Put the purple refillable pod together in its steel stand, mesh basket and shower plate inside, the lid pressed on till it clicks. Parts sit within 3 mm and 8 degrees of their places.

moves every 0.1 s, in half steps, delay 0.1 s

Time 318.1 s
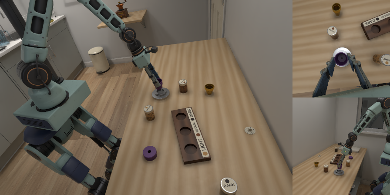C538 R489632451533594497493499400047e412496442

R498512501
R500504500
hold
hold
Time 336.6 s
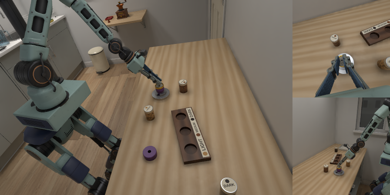C538 R490631451559580494491500400015e402501458

R500490500
hold
hold
R497488482499498503540
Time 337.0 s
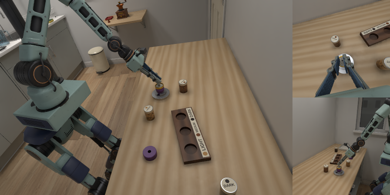C538 R490629451559580494491500400015e401499457

R493476459500496504540
R487480429501492506540
R484490407501490508540
R485496404501490508537
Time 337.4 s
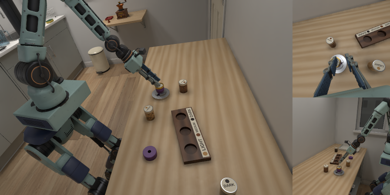C538 R487626439556583497495499400041e402494446

R483498409501490508500
R483502416501492508500
R487502419501492506500
R488502422499492507500
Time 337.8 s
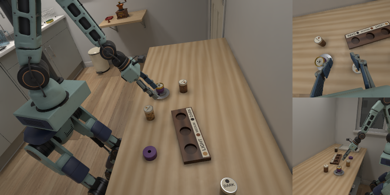C538 R484626420551586501502500400071e408488422

R488500427499494507500
R488500431499494507500
R488502436501494506500
R489502435501494506500
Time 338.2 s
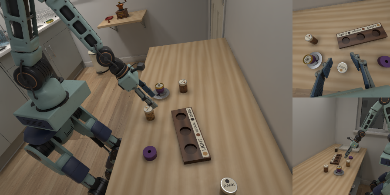C538 R481626405547588503508499400071e408486406

R490502437500494504500
R490502437500494504500
R488502438501496506500
R488500431499494507500
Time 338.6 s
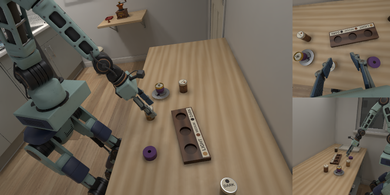C538 R478627392543590506513500401071e405487388

R487500425498492505500
R488500420498494505500e460522417
R485500409499492507500e456528417
R482506401499490509500
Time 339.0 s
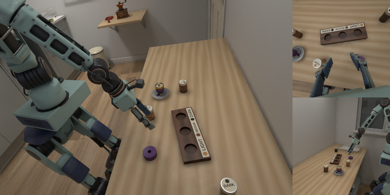C538 R475627375538592506519499402071e397491368

R481528406499492507500
R486548421498492505500
R493556453
R495554478499500503500
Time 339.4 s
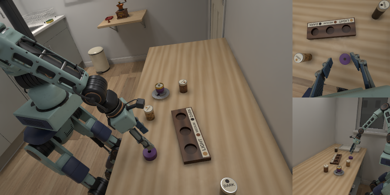C538 R472634357532594509526500403071e391501351

R498536496
R500520500498500501500
hold
hold
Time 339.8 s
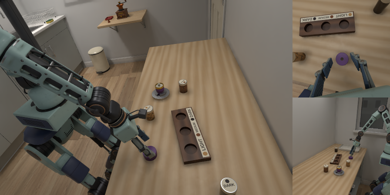C538 R471641356531595509526500403071e396505348

hold
R500514500
R500528500
R500536500
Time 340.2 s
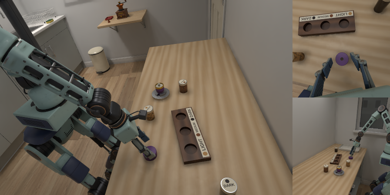C538 R471642356531595508526500403071e397505348

R500534500
R498530501
R498524501
R500514500
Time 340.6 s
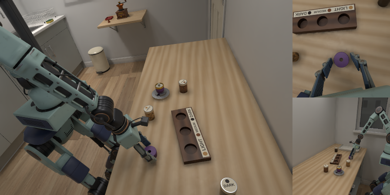C538 R471649356531595509526500403071e403509348

hold
hold
R500500500500500500472
hold
hold
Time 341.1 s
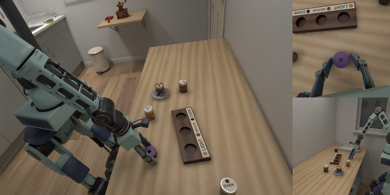C538 R471651356531595508526500403071e405509348

hold
hold
hold
R500496500
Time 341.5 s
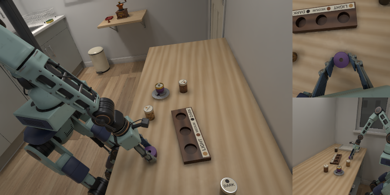C538 R471651356532595508526500403055e405509348

R500476500
R500452500
R498426501
R499410503500500500500
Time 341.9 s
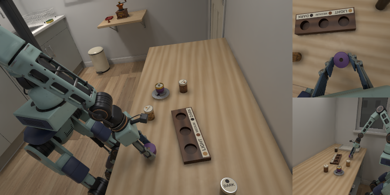C538 R471644356531595508525500403054e400507348

R503406516
R507414536500502500500
R512442564502504499500
R516470589502506499500
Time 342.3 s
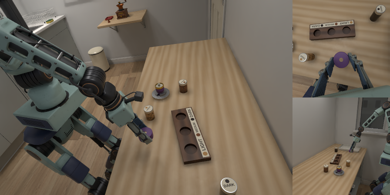C538 R472627359532595507525499403054e389497355

R521490600500508500500e540472563
R520498602501508502500e546478567
R518500603503508501500e546480572
R518500603502508499500e543484575
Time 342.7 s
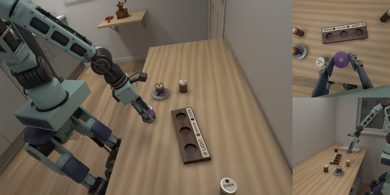C538 R476622383532595505518500402054e396490369

R520502602500506500500
R520502602500506500500
R518500603501508502500
R518500603502508499500
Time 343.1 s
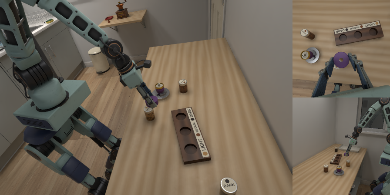C538 R481623405532595504513499401054e405487386

R518500603502508499500
R518500603500508500500
R518500603500508500500e531512552
R518502603502506499500e530514546
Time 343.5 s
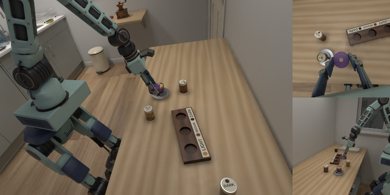C538 R485622424533595502507499400054e411488401

R518504599502506499500
R515506591500506500500
R512514569500506500500
R508520544502504499500
